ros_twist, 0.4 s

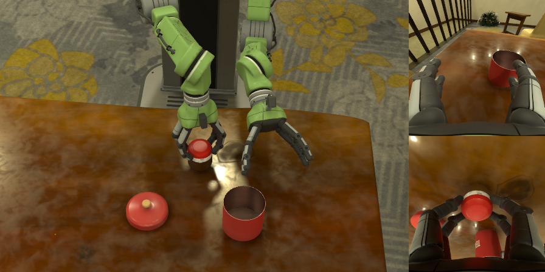R 688 63 59, 16 7 -99, -39 92 0, 46, tips 19 -31 146, 18 31 146, -18 31 146, -18 -31 146. L 762 248 113, 92 25 -31, 26 -96 0, 126, tips 18 74 147, 18 -74 147, -18 -74 147, -18 74 147. Camera 1721 141 1317, -65 -4 -76, -8 100 1

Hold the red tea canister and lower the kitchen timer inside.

right_twist: {linear: {x: -0.005, y: -0.046, z: 0.139}, angular: {x: 0.00, y: 0.00, z: -0.04}}
right_gripper: {position: 0.031}
right_thumb: {thumb_x: 0.000, thumb_y: 0.000, thumb_z: 0.000}
right_index: {index_x: 0.000, index_y: 0.000, index_z: 0.000}
right_middle: {middle_x: 0.000, middle_y: 0.000, middle_z: 0.000}
right_ring: {ring_x: 0.000, ring_y: 0.000, ring_z: 0.000}
left_twist: {linear: {x: 0.028, y: -0.074, z: -0.029}, angular: {x: 0.02, y: 0.01, z: -0.10}}
left_gripper: {position: 0.126}
left_thumb: {thumb_x: 0.000, thumb_y: 0.000, thumb_z: 0.000}
left_index: {index_x: 0.000, index_y: 0.000, index_z: 0.000}
left_middle: {middle_x: 0.000, middle_y: 0.000, middle_z: 0.000}
left_ring: {ring_x: 0.000, ring_y: 0.000, ring_z: 0.000}
